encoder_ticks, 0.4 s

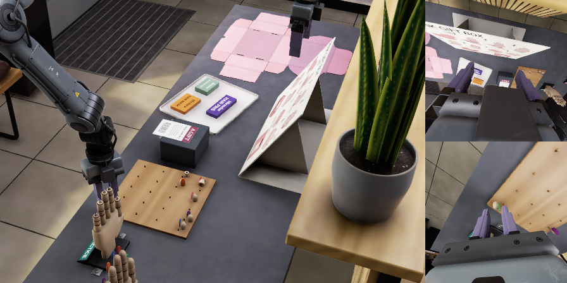R joints -1 78 -62 102 -24 -27 134, 207 -478 58, 9 -7 -99, 64 76 0, 27. L joints 44 -20 -25 66 10 -114 22, 575 -54 377, 0 0 -100, 0 -100 0, 94. Torso joints 630. Base. Camera 821 -1441 1163, -25 73 -63, 94 35 3
2037,2939,1346,3213,1780,1738,3569,27,2552,1821,1766,2801,2162,750,2298,94,630,0,0,2048

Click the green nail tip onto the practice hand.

2037,2891,1341,3154,1796,1744,3538,27,2552,1821,1766,2801,2162,750,2298,94,630,0,0,2048
